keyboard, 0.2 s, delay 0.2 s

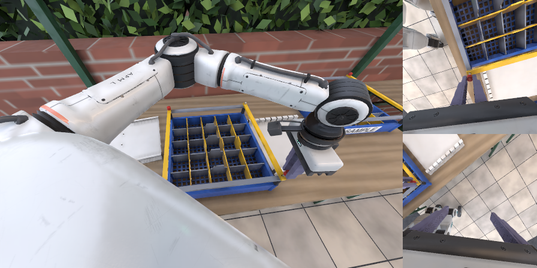R 463 252 -44, -1 100 0, 79 1 -61, 128. L 271 391 177, 17 99 -1, 4 0 100, 17. Base. Head 33 50. Camera 548, 0 77 64, 100 0 0

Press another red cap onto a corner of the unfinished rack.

L> f2 x17
